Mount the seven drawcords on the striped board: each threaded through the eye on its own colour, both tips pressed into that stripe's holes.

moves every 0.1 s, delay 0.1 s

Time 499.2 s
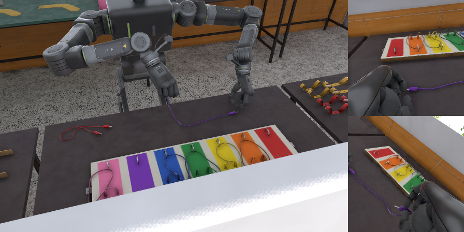C540 R497650454514598510558500419000t518534606i519555608m507544566r490541559l479540554e397617465 L565680476457586474448500585004t517468606i518441608m507456574r490460566l479461559e595626585

Lt500496500i501505500
Li501505500
Lt500497500
Lt500497500
Lt500497500
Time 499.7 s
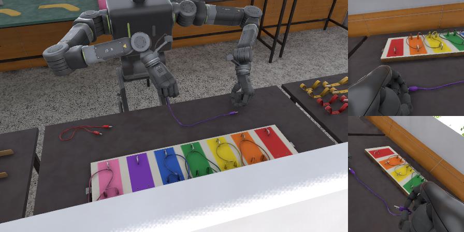C540 R497650454514598510558500419000t518534606i519555608m507544566r490541559l479540554e397617465 L565680476457586474448500585000t517463606i519448608m507456574r490460566l479461559e595626585

Lt500496500
Lt500495500
Lt500499499i500502499
Lt500498498i500503498m500500498r500500498l500500498
Lm500500497r500500497
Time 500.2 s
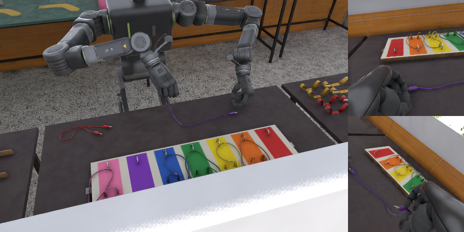C540 R497650454514598510558500419000t518534606i519555608m507544566r490541559l479540554e397617465 L565680476457586474448500585000t517460607i519448609m507456574r490460566l479461559e595626585

Lm500500497r500500497l501500497
Lm500500497r500500497l501499498
Lt501498499m500500497r500499498l500499498
Lr500499498
Ll500500499
